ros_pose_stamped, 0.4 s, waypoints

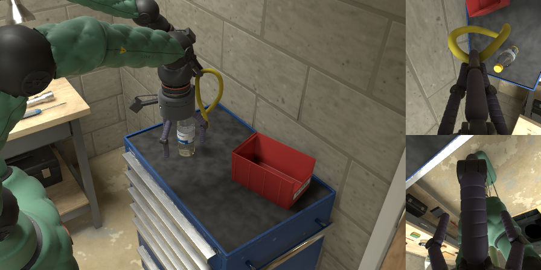R 467 -166 372, 0 0 -100, 0 -100 0, 102. L 676 66 401, 56 -16 -81, -78 -42 -46, 16. Camera 77 -843 986, 45 66 -60, 83 -56 0
right_pose: {position: {x: 0.4667, y: -0.1664, z: 0.3723}, orientation: {x: 1.000, y: 0.000, z: -0.001, w: 0.000}}
right_gripper: {position: 0.1019}
left_pose: {position: {x: 0.6760, y: 0.0657, z: 0.4013}, orientation: {x: -0.791, y: 0.529, z: -0.293, w: 0.094}}
left_gripper: {position: 0.0164}

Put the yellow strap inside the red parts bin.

right_pose: {position: {x: 0.4666, y: -0.1671, z: 0.3722}, orientation: {x: 1.000, y: 0.000, z: 0.000, w: 0.000}}
left_pose: {position: {x: 0.7880, y: -0.0540, z: 0.3945}, orientation: {x: -0.717, y: 0.576, z: -0.366, w: 0.139}}
left_gripper: {position: 0.0000}
